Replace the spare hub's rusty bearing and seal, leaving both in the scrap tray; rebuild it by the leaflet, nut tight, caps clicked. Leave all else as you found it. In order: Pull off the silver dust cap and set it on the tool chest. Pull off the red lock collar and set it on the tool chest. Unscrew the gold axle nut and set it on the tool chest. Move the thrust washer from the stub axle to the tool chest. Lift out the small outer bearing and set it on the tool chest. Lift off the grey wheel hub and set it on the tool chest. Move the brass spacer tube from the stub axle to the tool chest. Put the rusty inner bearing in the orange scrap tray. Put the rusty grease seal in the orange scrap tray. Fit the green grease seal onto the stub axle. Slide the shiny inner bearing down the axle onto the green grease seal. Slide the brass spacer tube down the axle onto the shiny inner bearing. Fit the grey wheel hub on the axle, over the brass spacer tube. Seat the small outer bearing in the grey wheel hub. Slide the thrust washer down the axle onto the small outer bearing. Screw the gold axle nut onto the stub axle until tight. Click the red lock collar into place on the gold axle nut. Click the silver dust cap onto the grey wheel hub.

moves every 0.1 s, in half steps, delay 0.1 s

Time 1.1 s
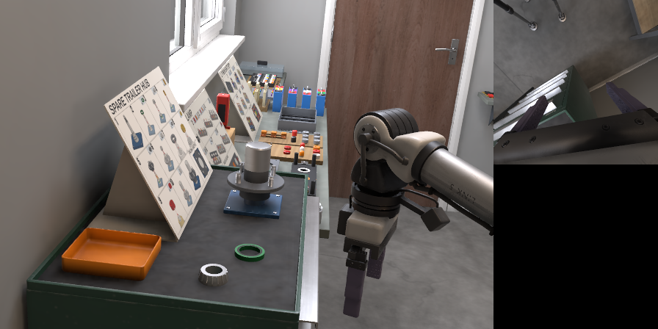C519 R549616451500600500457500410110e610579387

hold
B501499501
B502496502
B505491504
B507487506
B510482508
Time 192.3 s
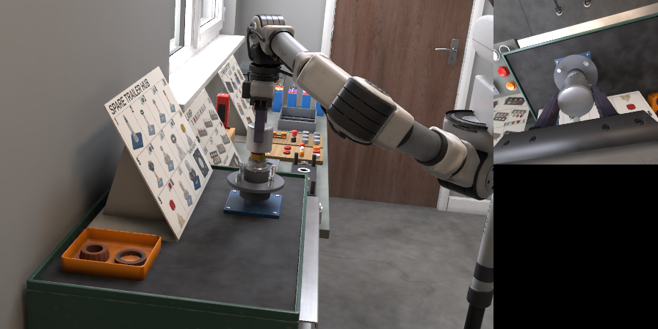C519 R515605592500600500488500401056e552564511

R500544500
R500536500
R500528500
R502522500
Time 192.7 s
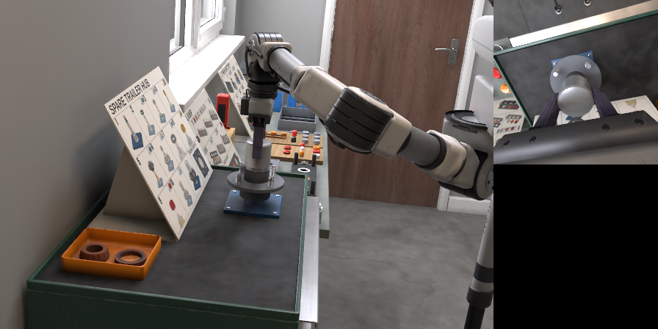C519 R515613592500600500488500401056e551568510

R500516500
R500516500
hold
hold
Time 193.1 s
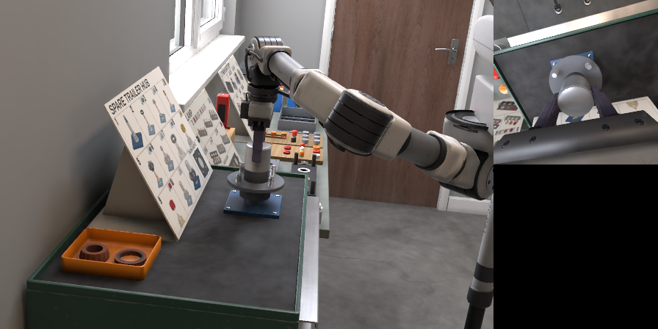C519 R515614592499600500488500401056e551568509

R502510500
R502504500
R502500500
R502496500
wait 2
R500498500
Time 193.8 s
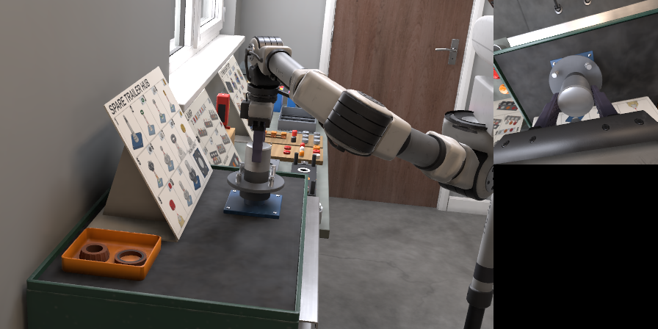C519 R515614592500600500488500401056e551568509

hold
hold
hold
R500500500500500500516
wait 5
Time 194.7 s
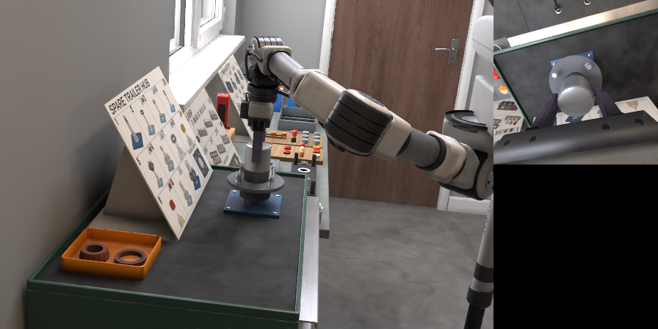C519 R515614592500600500488500401072e551568509

hold
hold
R502484500
R502466500
R500450500
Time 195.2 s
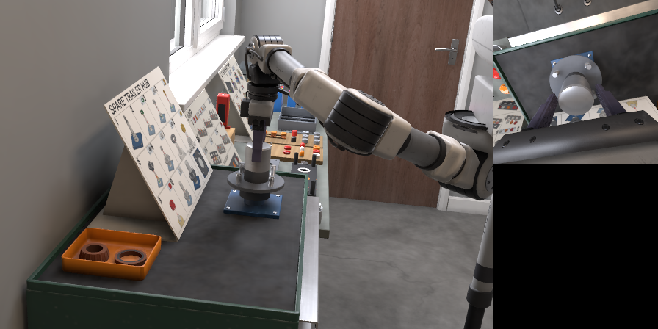C519 R515611592500600500488500401072e551567510

R504440500500500500538
R518428498
R540420496
R566426493
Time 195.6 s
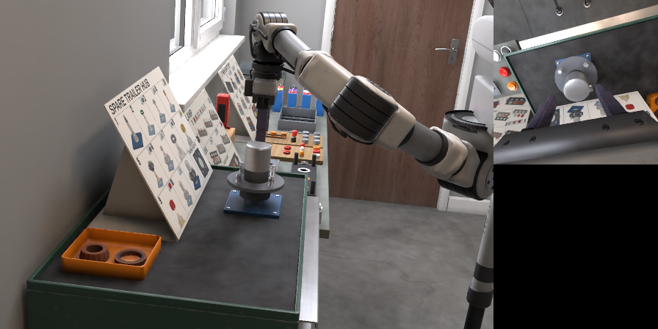C519 R519597591499600500488500401084e554561511

R586438491
R597458490e540470476
R595476490e537478474
R574500492e526492477
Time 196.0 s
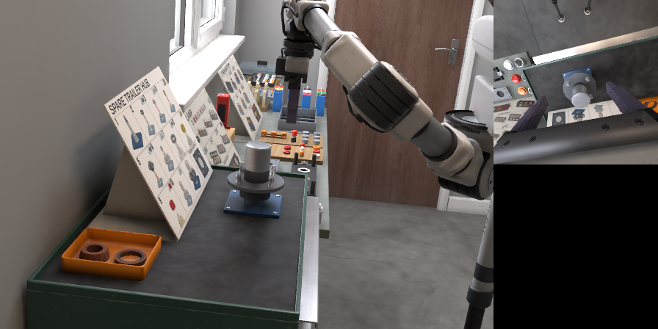C519 R537587589499600500488500401110e562555506

R544516495e512504485
R518518498
R506508499
R502500500500500498500
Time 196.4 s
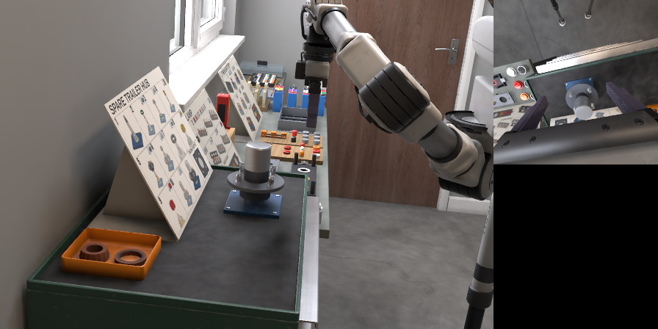C519 R542590588499600500488500401110e563556504

hold
hold
hold
hold
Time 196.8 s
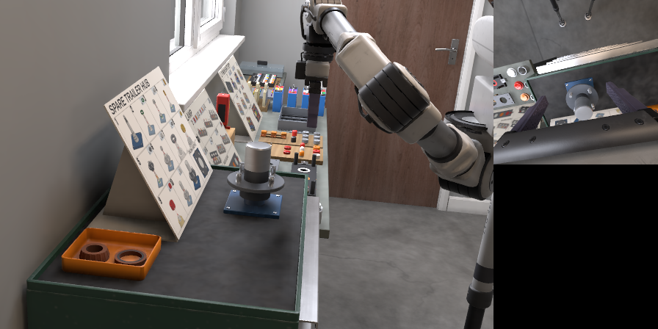C519 R542590588500600500488500401110e563556504

hold
hold
hold
hold
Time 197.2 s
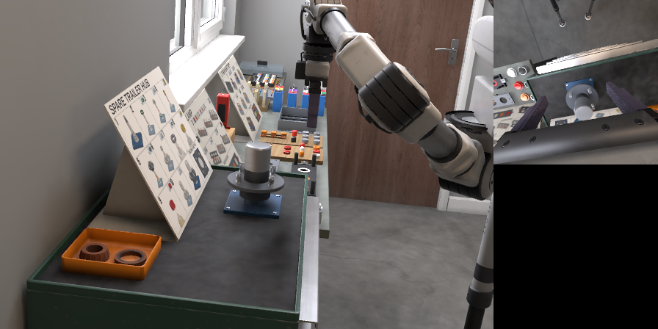C519 R542590588500600500488500401110e563556504

hold
hold
hold
hold
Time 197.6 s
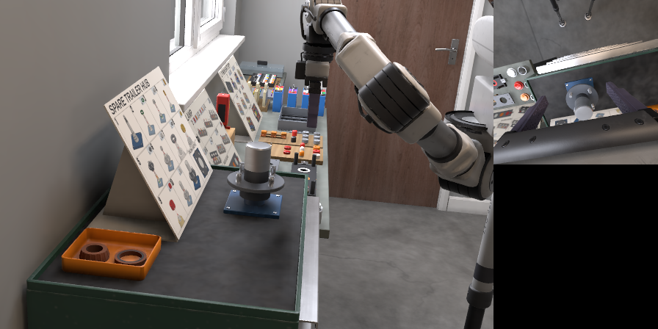C519 R542590588500600500488500401110e563556504

done
